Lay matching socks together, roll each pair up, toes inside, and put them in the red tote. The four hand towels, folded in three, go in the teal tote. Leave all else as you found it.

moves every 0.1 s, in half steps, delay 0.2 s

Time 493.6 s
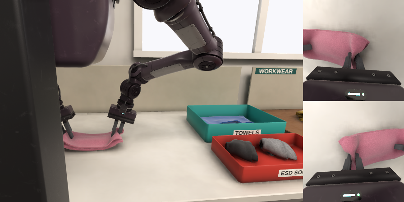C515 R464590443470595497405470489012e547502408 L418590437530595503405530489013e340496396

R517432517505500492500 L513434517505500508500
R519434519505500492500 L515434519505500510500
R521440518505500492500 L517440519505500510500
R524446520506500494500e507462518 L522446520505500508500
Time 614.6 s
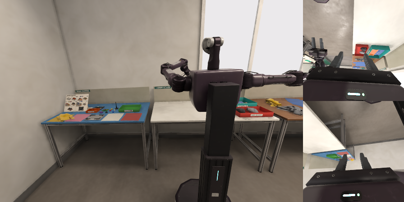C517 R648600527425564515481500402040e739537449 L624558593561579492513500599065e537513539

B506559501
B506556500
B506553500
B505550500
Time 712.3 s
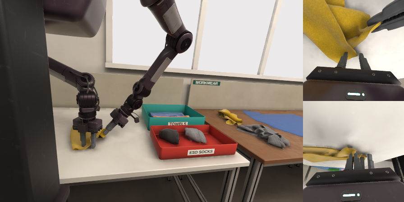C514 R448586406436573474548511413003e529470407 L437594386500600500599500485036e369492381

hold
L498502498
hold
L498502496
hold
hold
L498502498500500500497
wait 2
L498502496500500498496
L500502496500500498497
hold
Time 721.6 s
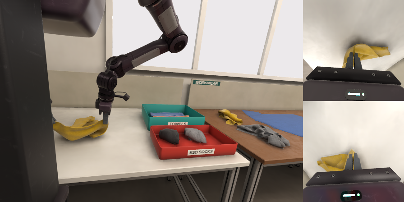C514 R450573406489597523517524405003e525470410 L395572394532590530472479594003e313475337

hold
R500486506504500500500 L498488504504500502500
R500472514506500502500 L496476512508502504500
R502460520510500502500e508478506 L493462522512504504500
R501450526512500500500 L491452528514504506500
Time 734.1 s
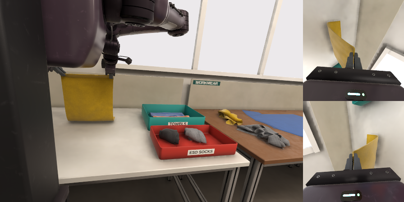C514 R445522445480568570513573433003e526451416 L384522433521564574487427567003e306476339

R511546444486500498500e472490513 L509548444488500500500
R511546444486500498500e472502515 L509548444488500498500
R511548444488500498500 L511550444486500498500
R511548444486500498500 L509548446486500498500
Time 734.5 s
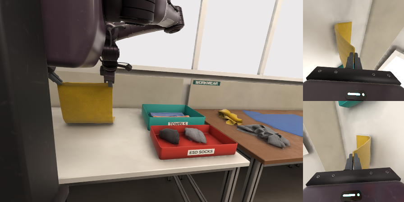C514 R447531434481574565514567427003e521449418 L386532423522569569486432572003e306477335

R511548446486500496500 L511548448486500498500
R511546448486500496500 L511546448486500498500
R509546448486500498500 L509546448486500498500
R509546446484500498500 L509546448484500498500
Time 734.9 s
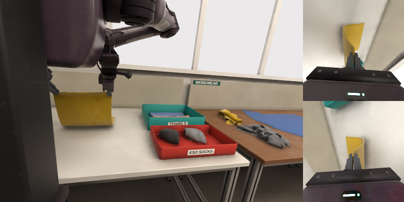C514 R449542423483580557515560421003e516453421 L389542412523575561485440579003e305477331

R509544448484500498500e494524502 L509544448484500498500
R511542450484500498500 L509544450484500498500
R509540452482500498500e512530494 L509542452484500498500
R509540454482500496500e516536494 L509540454484500498500
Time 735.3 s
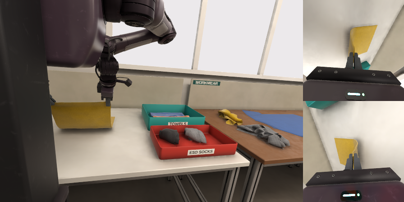C514 R451553412485586548516550415003e514460422 L391552401525581553483450585003e306478328

R509538458484500496500e514530494 L509538458482500498500
R509536460484500498500e512520496 L507536462482500498500
R507534462482500498500 L507534464482500498500
R505528468482500498500 L507530466484500498500e502512516
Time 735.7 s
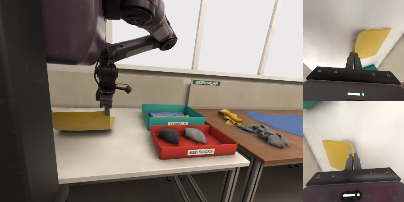C514 R453561403488592537518539409003e515467421 L392561392527587542482462591003e306480328

R505520474486500498500 L505522474486500498500
R504516480490500498500 L504516482490500498500
R504508490494500500500 L502508488
L500502494498500500500
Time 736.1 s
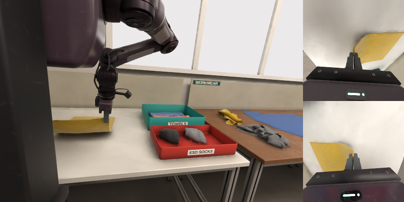C514 R454567397489596526518528406003e517471420 L394567386529590532482472594003e307482330

hold
hold
hold
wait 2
R500496506494500498500 L502496508494502500500
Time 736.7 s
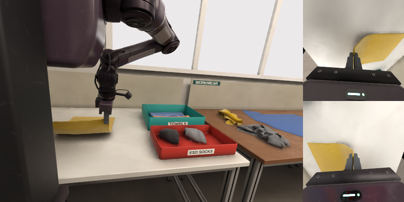C514 R454568396489596525518526405003e518471420 L394568385529591531481474595003e307483330

R498492518490500498500 L500492518488500498500
R495490532484500496500 L495490530484500498500
R493490540480500496500 L493490540480500498500
R491490544478500495500 L493492544476500497500
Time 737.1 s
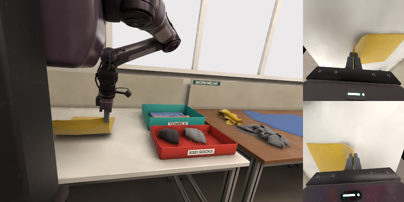C514 R453567400491598518519519404003e520468419 L393567389531592524481481596003e308484336

R493494544476500495500 L493494544476500497500
R493496544476500495500e490486504 L493496542478500497500
R493500542478500495500e484490508 L493500542478500497500
R491506544478500495500e476496511 L493506544476500497500
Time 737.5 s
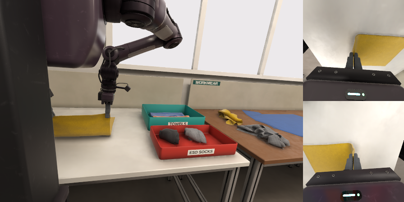C514 R451566411495600500519501402003e520464420 L391566399533594508481498598003e311487348

R491512546476500497500e468504513 L493512546476500495500
R493518546476500497500e466508513 L493518546476500495500
R493520544478500495500 L493520544476500495500e536496569
R493522540482500496500 L493524538482500498500e533484565
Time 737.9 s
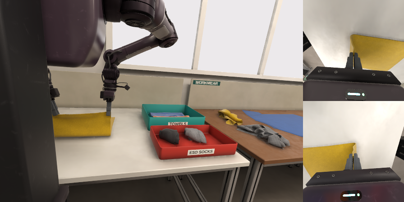C514 R449568420498599485519486403003e516464421 L389568408536593493481514597003e316489357

R493522538488500498500 L493522540488500500500e533482555
R495528534492500498500 L493528536e533490549
R495530534 L493530536496500500500e533492543
R497534532498502500500 L493532532e533500537
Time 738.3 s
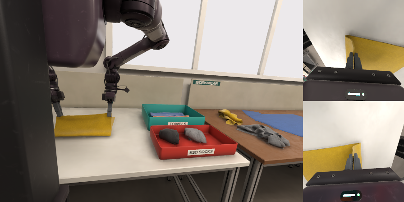C514 R447573429500596473519473406003e507466424 L388573418538591481482527594003e323488370

R497534530498502500500 L495532528498500500500
R495532522 L497530522
R496528518 L498528518
R498526516502500500500 L498528514502500500500
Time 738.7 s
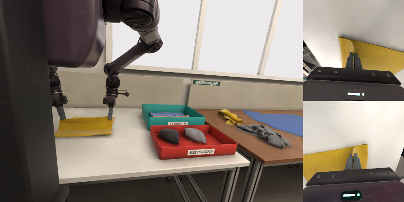C514 R446581436501596470518471406003e499471425 L386581425538590479482529594003e329487378

R500526514 L498528512504500500500
R500526510504500500500 L498526510
R498524508 L498524510502500502500
R500518506504500502500 L500518506504500502500
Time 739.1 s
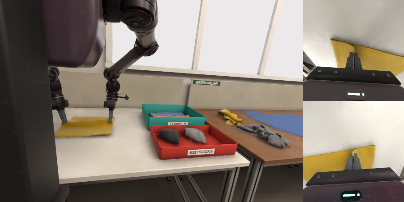C514 R445587440501596471518472406003e494475425 L385587428538590481482528594003e333490380

R502514500 L500512500
R502506498 L500506496
hold
hold
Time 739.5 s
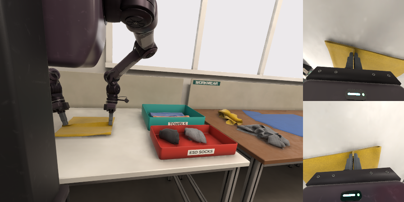C514 R445591442500596474518474405003e493478424 L385591430538591482482526595003e335492381

L500498498
R502498498500500500527 L500498498500500500527
hold
hold
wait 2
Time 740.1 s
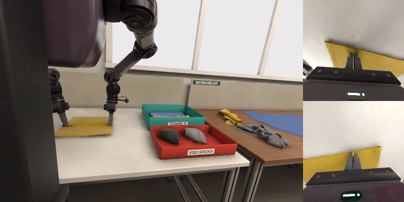C514 R445591442500596474518474405003e493478424 L385591430538591482482526595003e336492381

hold
hold
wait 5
R500490500 L500490500502500502500
R498480504504498498500 L500478504502500506500
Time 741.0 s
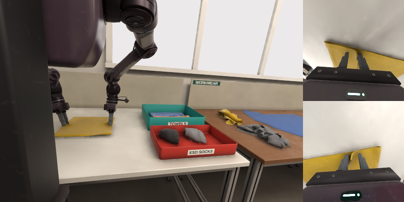C514 R445591442500596474518474405030e493478424 L385591430538591482482526595030e336492381

R498470512506498498500 L498468512504502510500
R496466520508500498500 L496464520506502514500
R495466532510500500500 L495466532506502516500
R493470540512498500500 L495470542508502518500
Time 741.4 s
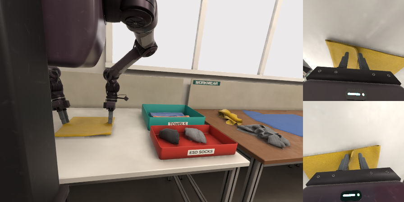C514 R444587444501597477519477405030e493474425 L384587432532593484481523596030e335488383

R491472556514500498500 L491472554512504520500
R486476566516500498500 L489476564514504520500
R486484566516498498500 L490482568512502518500
R489492562514500500500 L491492562510500518500
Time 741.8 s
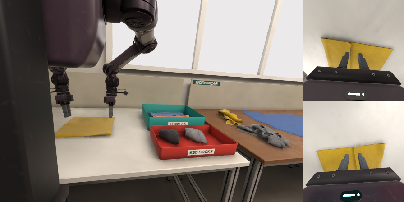C514 R443581453501599485519485403030e492471426 L383581441520597489481515597030e339485387

R491500556510500500500 L491502556508500514500
R493510550508500500500 L493510552506502510500
R491518546508500502500 L493518548506500510500
R493524542506500502500 L493522542506500510500
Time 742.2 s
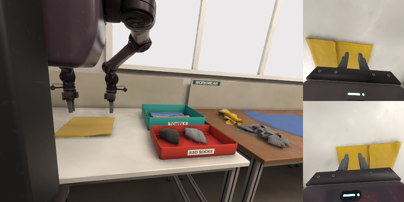C514 R440579467502600494519494402030e484471426 L380579456508600496480506598030e351482394

R493522530506500500500 L495522528
R496516518 L498518516504500504500e600520502
R500508508 L498506508504500504500e560512497
R502502498502500502500 Le526506499
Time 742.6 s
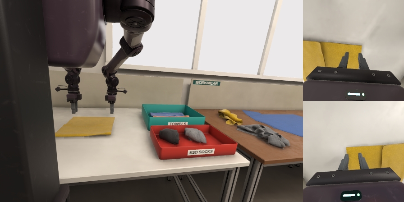C514 R437584477501600498519498402030e474477423 L379585466502600498481503598030e371485399

hold
hold
hold
hold
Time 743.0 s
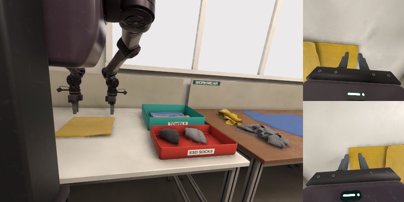C514 R437586479500600500519500402030e472479422 L379586468500600499481501598030e379486399

hold
R502496492
R502496492
hold
hold
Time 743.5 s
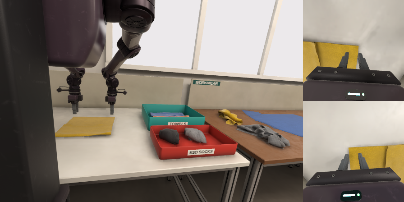C514 R437586478500600500519500402030e473479422 L379586468500600499481501598030e379486399

R502502494 L500500490502500500500
R502510494 L498506490
R502516496 L496514490
R502520498 L498518490
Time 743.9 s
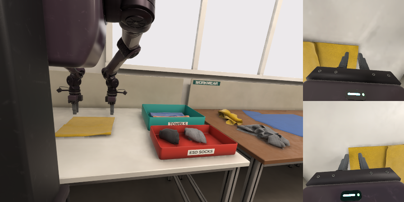C514 R437587478500600500519500402030e473479422 L379587468500600500481500598030e379486399

R504522498e464530481 L498520490
R504522496 L496520490
R502516496502500500500 L498514492
R502510494 L500508492502500500500
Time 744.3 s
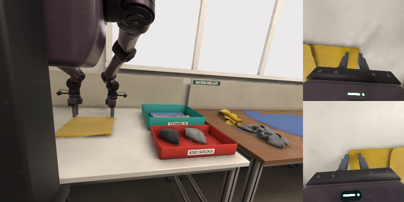C514 R438592479500600499519499402030e468484420 L378592468500600500481500598030e381489397

hold
R504498492 L498498490
hold
L500496492
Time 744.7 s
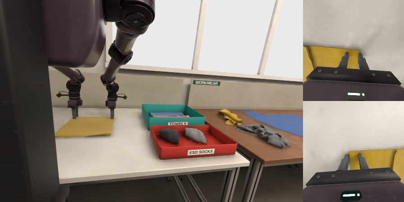C514 R437594480500600500519500402030e464488417 L378594468500600500481500598030e381491397

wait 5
R504496492
hold
hold
R504496490
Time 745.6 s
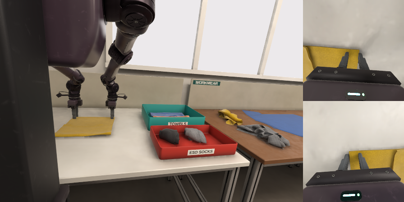C514 R437594480500600500519500402030e464488417 L378594468500600500481500598030e381491397

R504498490 L500498490
R504500492
R504500492 L500498492
R504500492
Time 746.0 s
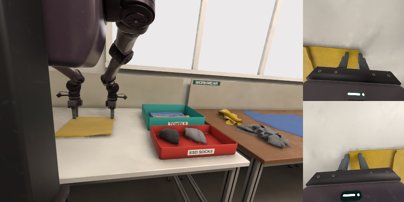C514 R437595479500600500519500402030e465488417 L378595468500600500481500598030e381491397

L500498492
R504502492 L500500492
hold
R504500492
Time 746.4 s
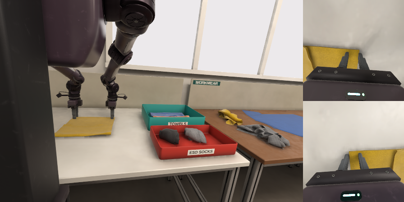C514 R437595480500600500519500402030e464488417 L378595468500600500481500598030e381492396

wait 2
R504500492500500500497 L500498492500500500497
R504502492
L500500492
R504500492502500498508 L500500492502500500496
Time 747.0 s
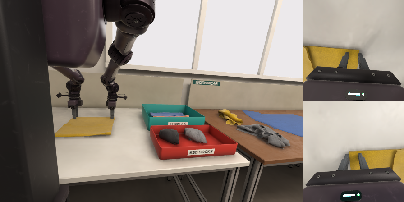C514 R437595480500600500519500402030e464488417 L378595468500600500481500598030e381492396

R504502492502500500497 L500500492500500500508
R504502494500500500500 L498500492500500500497
hold
R502502492502500500497
